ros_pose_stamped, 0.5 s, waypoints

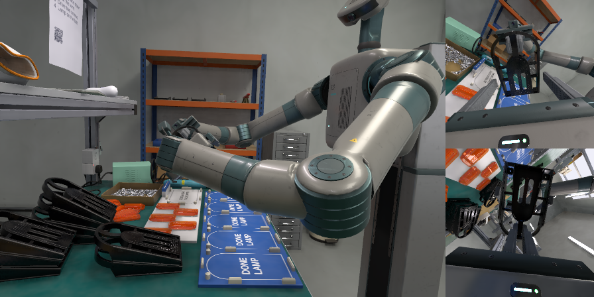R 631 5 241, -7 100 -5, -71 -1 71, 13. L 571 28 182, -17 -97 -19, -70 -2 71, 128. Base. Camera 531 885 328, -4 -99 -13, -100 3 4
right_pose: {position: {x: 0.6305, y: 0.0047, z: 0.2406}, orientation: {x: -0.300, y: 0.661, z: 0.645, w: 0.240}}
right_gripper: {position: 0.0128}
left_pose: {position: {x: 0.5705, y: 0.0284, z: 0.1816}, orientation: {x: 0.690, y: -0.345, z: 0.183, w: 0.609}}
left_gripper: {position: 0.1280}
base: {forward: 0.0000, left: 0.0000, turn_left: 0.000}

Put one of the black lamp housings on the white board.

right_pose: {position: {x: 0.6245, y: -0.0104, z: 0.2214}, orientation: {x: -0.418, y: 0.728, z: 0.533, w: 0.108}}
right_gripper: {position: 0.0000}
left_pose: {position: {x: 0.5930, y: 0.1218, z: 0.1829}, orientation: {x: 0.811, y: -0.201, z: 0.093, w: 0.541}}
base: {forward: -0.0001, left: 0.0000, turn_left: 0.000}
